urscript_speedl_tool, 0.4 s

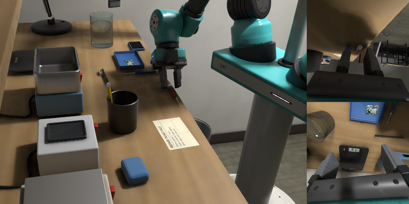R -135 295 1151, 0 100 0, 54 0 -84, 94. L 78 486 950, 13 79 -60, 97 1 23, 30. Camera 1358, 3 50 86, 100 -5 0

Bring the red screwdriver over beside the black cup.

speedl(in_tool([0.000, 0.000, 0.000, 0.00, 0.00, 0.00]), a=5) # right
rq_move(0) # right
speedl(in_tool([0.000, 0.000, 0.001, 0.00, 0.01, 0.00]), a=5) # left
rq_move(255) # left
